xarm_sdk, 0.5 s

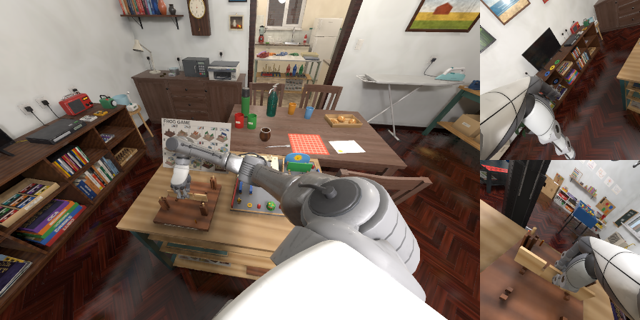R 622 -172 90, -3 3 -100, -62 79 5, 1, tips 17 42 135, 26 59 136, 7 60 136, -11 41 66. L 353 420 492, -1 0 -100, -97 -26 1, 104, tips 9 10 133, 25 -112 135, 6 -113 135, -11 -113 131. Base. Head -42 42. Camera 117 -54 720, 55 -50 -67, -67 -74 0
right.set_servo_cartesian([621.6, -171.9, 90.2, 177.3, -0.4, -142.0])
right.set_gripper_position(9)
right.move_thumb(17.1, 41.9, 134.6)
right.move_index(25.9, 58.9, 136.0)
right.move_middle(7.1, 59.6, 135.6)
right.move_ring(-11.3, 41.5, 66.2)
left.set_servo_cartesian([352.7, 420.1, 492.0, 179.7, 0.0, -75.1])
left.set_gripper_position(850)
left.move_thumb(8.8, 9.9, 133.1)
left.move_index(24.9, -112.5, 134.8)
left.move_middle(6.5, -112.6, 135.3)
left.move_ring(-11.4, -113.2, 131.3)
base.move(0.0, 0.0, 0.0)
head.move(-42.0, 42.1)

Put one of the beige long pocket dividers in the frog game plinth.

right.set_servo_cartesian([622.1, -173.1, 69.7, 176.8, -0.1, -142.0])
right.set_gripper_position(0)
right.move_thumb(18.9, 56.7, 128.7)
right.move_index(23.9, 50.3, 132.9)
right.move_middle(6.5, 52.9, 132.6)
right.move_ring(-11.3, 42.2, 65.5)
left.set_servo_cartesian([352.9, 419.9, 492.0, 179.7, 0.0, -75.1])
